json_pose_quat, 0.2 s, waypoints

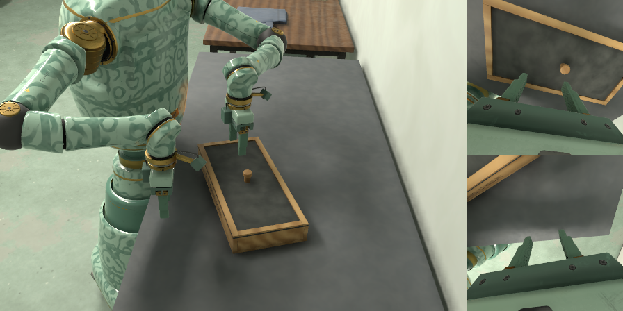R 350 -347 141, 0 0 -100, 50 -86 0, 53. L 391 -44 153, 0 -1 -100, 70 -71 1, 70. Base. Camera 881 -1075 897, -36 74 -57, 89 45 2
{"right": {"position": [0.350, -0.347, 0.141], "rotation": [0.002, -0.966, -0.260, 0.001], "gripper": 0.053}, "left": {"position": [0.391, -0.044, 0.153], "rotation": [0.006, 0.925, 0.380, -0.002], "gripper": 0.070}, "base": [0.000, 0.000, 0.000]}

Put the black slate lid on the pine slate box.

{"right": {"position": [0.351, -0.347, 0.141]}, "left": {"position": [0.360, -0.026, 0.168], "rotation": [0.001, 0.924, 0.382, -0.006]}}
